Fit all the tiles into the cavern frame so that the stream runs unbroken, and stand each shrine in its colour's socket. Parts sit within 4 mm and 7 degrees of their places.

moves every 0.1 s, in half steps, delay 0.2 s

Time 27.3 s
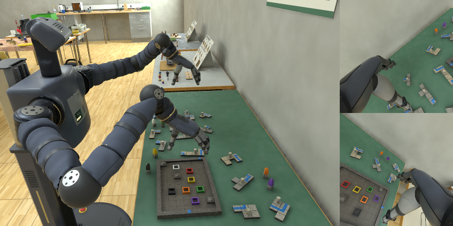C527 R512620423500600500600500499096t515488623i521606624m504606625r487607622l472604602e446602360 L517603532500600500400500501096t515512623i521394624m504394625r487393622l472396602e452594591

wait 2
R497502503504500501500
R496508507508500503500
R493512510514500503500
R491514514520500506500e486506489
R487518518527502507500e483508489
R483518523531502509500e476508481
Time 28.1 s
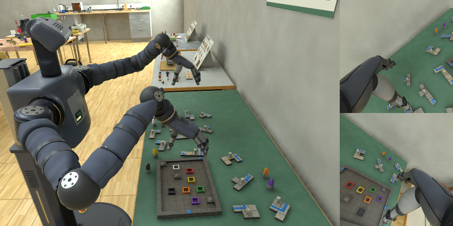C527 R511622425498600508600502499096t515488623i521606624m504606625r487607622l472604602e445603358 L517603532500600500400500501096t515512623i521394624m504394625r487393622l472396602e452594591

R479518527537504512500e475514483
R477514528544506513500e469514480
R474510531549508516500e463512477
R472504531555512519500e461512477
R472496528559516523500e456512476
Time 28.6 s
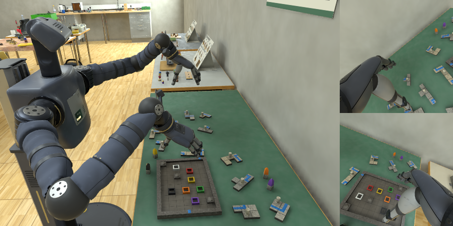C527 R505626433488590542599514498096t515488623i521606624m504606625r487607622l472604602e437607353 L517603532500600500400500501096t515512623i521394624m504394625r487393622l472396602e452594591

R473486524563520524500e453508476
R479476518568526529500e449504474
R483468508572530533500e445504476
R492458497573534534500e442500476
R502452482576538537500e441494477
